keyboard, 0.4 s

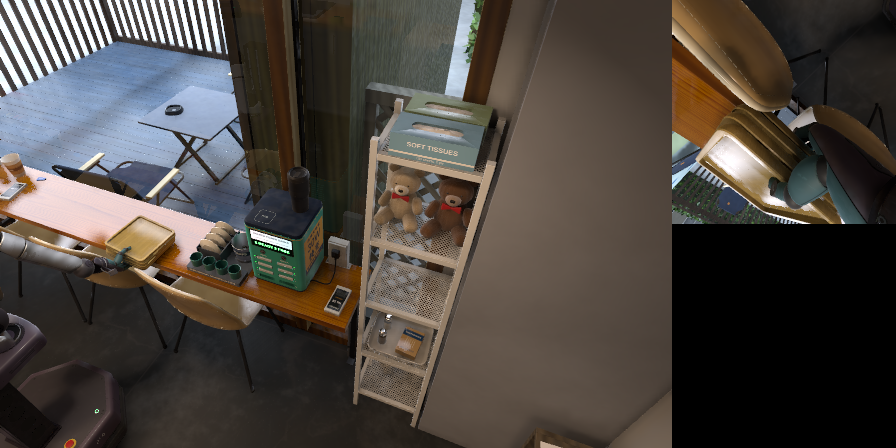R -918 1420 1328, 33 -1 94, 1 100 1, 48, tips 18 23 123, 20 87 126, 4 86 125, -13 85 122, -27 90 109. Base. Camera 1474, 0 68 73, 100 0 0

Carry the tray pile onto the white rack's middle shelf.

> d9 r52 s25 i1 e2 x15 thumb -2 -2 1 index 1 -2 0 middle 1 -2 -1
